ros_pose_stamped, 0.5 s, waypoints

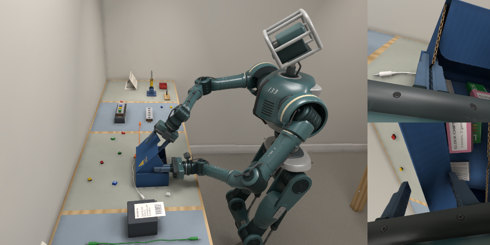R 622 -17 156, 60 -1 -80, -80 2 -60, 64. L 613 85 96, 100 1 2, 1 -100 1, 2. Base. Camera 676 1174 906, -14 -88 -46, -99 13 6
right_pose: {position: {x: 0.6220, y: -0.0174, z: 0.1558}, orientation: {x: -0.662, y: 0.679, z: -0.226, w: 0.223}}
right_gripper: {position: 0.0641}
left_pose: {position: {x: 0.6128, y: 0.0847, z: 0.0961}, orientation: {x: 0.701, y: 0.008, z: 0.713, w: 0.001}}
left_gripper: {position: 0.0022}
base: {forward: 0.0000, left: 0.0000, turn_left: 0.000}

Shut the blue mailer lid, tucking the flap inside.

right_pose: {position: {x: 0.5970, y: -0.0171, z: 0.1759}, orientation: {x: -0.674, y: 0.697, z: -0.177, w: 0.169}}
right_gripper: {position: 0.0640}
left_pose: {position: {x: 0.6121, y: 0.0845, z: 0.0964}, orientation: {x: 0.699, y: 0.009, z: 0.715, w: 0.004}}
left_gripper: {position: 0.0000}
base: {forward: -0.0001, left: 0.0000, turn_left: 0.000}
